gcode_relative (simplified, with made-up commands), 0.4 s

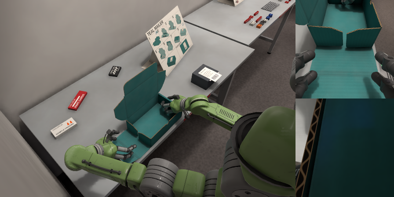R 563 -145 34, 78 -8 -63, 5 100 -6, 4, tips 19 -10 146, 18 10 141, -18 9 143, -18 -11 146. L 535 187 75, 2 -80 -60, -100 -2 -1, 91, tips 19 54 147, 18 -53 147, -18 -53 147, -18 53 147. Base. Camera 103 462 893, 48 -48 -73, -73 -68 -2

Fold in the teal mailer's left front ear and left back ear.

T1 G91 G1 X0.0 Y0.0 Z0.0 A0.0 B0.0 C0.0 S0.0
T2 G91 G1 X-2.0 Y22.9 Z12.7 A3.6 B-4.3 C-4.1 S82.7
T2 M100 (thumb) 0.3 -5.6 0.2
T2 M100 (index) 0.0 5.1 0.1
T2 M100 (middle) 0.0 4.7 0.1
T2 M100 (ring) 0.0 -4.3 0.0
